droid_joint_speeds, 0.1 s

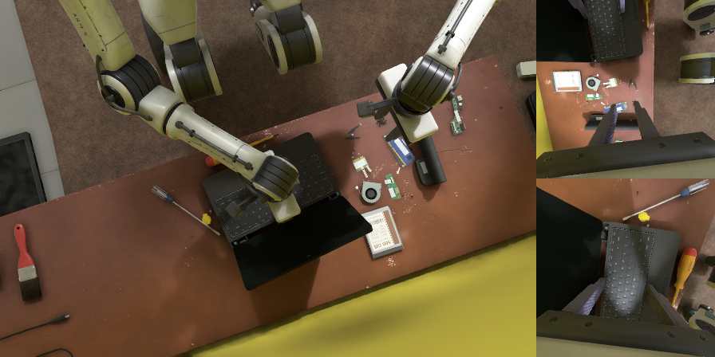R joints 41 0 -44 65 28 -96 123, 503 -44 454, 0 0 -100, -99 -11 0, 94. L joints 53 41 -61 101 64 -97 -33, 451 211 552, 0 0 -100, -99 -10 0, 39. Torso joints 96. Camera 610 -95 1523, -14 5 -99, 32 95 0

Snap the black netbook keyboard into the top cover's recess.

[0.02, 0.01, 0.02, 0.09, 0.01, -0.09, 0.02, 0.20, 0.00, 0.00, 0.00, 0.01, 0.00, 0.00, 0.00, 0.70, 0.000]
